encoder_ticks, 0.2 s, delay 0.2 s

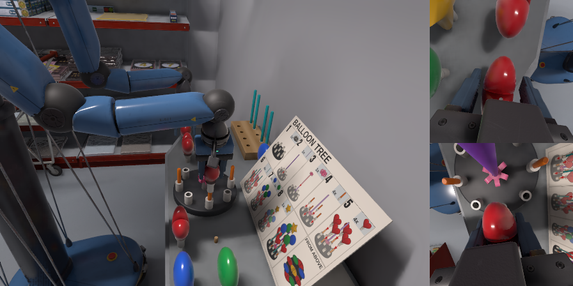R joints -21 30 66 10 -95 -87, 559 14 159, -5 16 -99, 95 32 0, 44. L joints 38 1 88 24 -97 -108, 392 348 78, 14 -40 -91, -95 -33 -1, 63. Torso joints 838. Base. Camera 645 -562 622, -12 84 -53, 98 17 6
1804,2385,2796,2160,969,1064,44,2481,2058,3053,2318,943,822,63,838,0,0,2048

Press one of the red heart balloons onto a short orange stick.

1803,2377,2812,2159,962,1065,37,2480,2059,3056,2318,940,824,63,837,0,0,2048
